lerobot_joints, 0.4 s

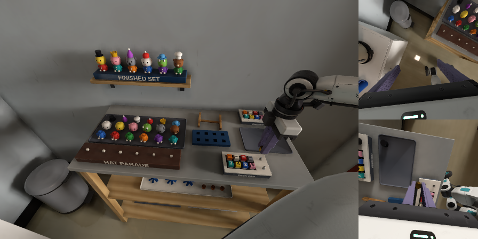R joints 60 102 -73 119 -91 77 -38, 298 -478 65, 0 -1 -100, -83 55 0, 20. L joints 128 42 -114 76 -64 100 -150, 508 302 312, 0 0 -100, 0 -100 0, 128. Torso joints 323. Base. Head -29 42. Camera 143 -40 518, 65 -36 -67, -48 -88 0
{"right_j1.pos": 60.2, "right_j2.pos": 101.6, "right_j3.pos": -72.9, "right_j4.pos": 118.8, "right_j5.pos": -91.1, "right_j6.pos": 76.7, "right_j7.pos": -38.1, "right_grip.pos": 15, "left_j1.pos": 128.1, "left_j2.pos": 42.1, "left_j3.pos": -113.7, "left_j4.pos": 76.2, "left_j5.pos": -64.2, "left_j6.pos": 99.8, "left_j7.pos": -149.5, "left_grip.pos": 100, "t1.pos": 322.6, "forward.pos": 0.0, "left.pos": 0.0, "turn_left.pos": 0.0, "pan.pos": -28.7, "tilt.pos": 42.1}

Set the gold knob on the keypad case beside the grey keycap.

{"right_j1.pos": 59.3, "right_j2.pos": 103.8, "right_j3.pos": -73.5, "right_j4.pos": 124.0, "right_j5.pos": -91.6, "right_j6.pos": 75.1, "right_j7.pos": -34.8, "right_grip.pos": 0, "left_j1.pos": 128.2, "left_j2.pos": 42.2, "left_j3.pos": -113.7, "left_j4.pos": 76.2, "left_j5.pos": -64.2, "left_j6.pos": 99.8, "left_j7.pos": -149.5, "left_grip.pos": 100, "t1.pos": 322.4, "forward.pos": 0.0, "left.pos": 0.0, "turn_left.pos": 0.0, "pan.pos": -28.7, "tilt.pos": 42.2}
